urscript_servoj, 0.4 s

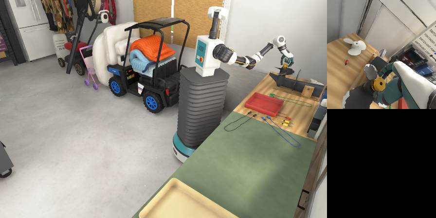R joints 65 -11 62 -40 -104 52, 649 -224 1048, 1 1 -100, 50 -86 0, 43, tips 15 18 125, 23 76 125, 6 75 125, -10 40 66, -21 39 59. Torso joints 310. Base. Camera -982 -1558 1784, 29 78 -55, 94 -34 0
servoj([1.1391, -0.1879, 1.0822, -0.7028, -1.8078, 0.9012])
rq_move(141)
set_thumb([0.015, 0.018, 0.125])
set_index([0.023, 0.076, 0.125])
set_middle([0.006, 0.075, 0.125])
set_ring([-0.010, 0.040, 0.066])
set_little([-0.021, 0.039, 0.059])
set_torso([0.310])
set_base([0.000, 0.000, 0.0000])

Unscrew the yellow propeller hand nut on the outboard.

servoj([1.3646, -0.1904, 0.5817, -0.7404, -1.9498, 1.5454])
rq_move(158)
set_thumb([0.015, 0.021, 0.124])
set_index([0.023, 0.072, 0.126])
set_middle([0.006, 0.073, 0.125])
set_base([0.000, 0.000, 0.0005])
